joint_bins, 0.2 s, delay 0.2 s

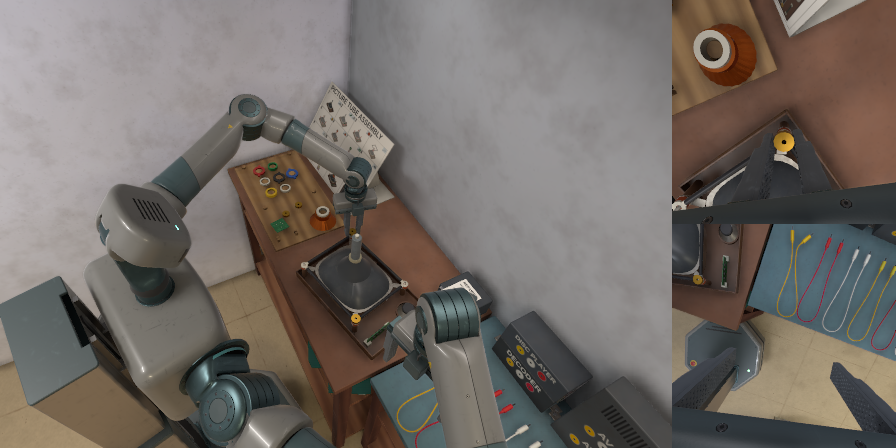R joints 124 76 -81 129 -55 116 -118, 348 -400 379, 0 0 -100, 0 -100 0, 128. L joints 103 23 -118 89 103 -68 124, 657 123 90, 0 0 -100, 89 -45 0, 26. Torso joints 631. Base. Camera 54 -508 1144, 42 50 -76, 78 -63 2

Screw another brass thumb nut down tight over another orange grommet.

128 128 128 128 128 128 128 255 125 130 134 128 124 124 44 31 128 128 128 128
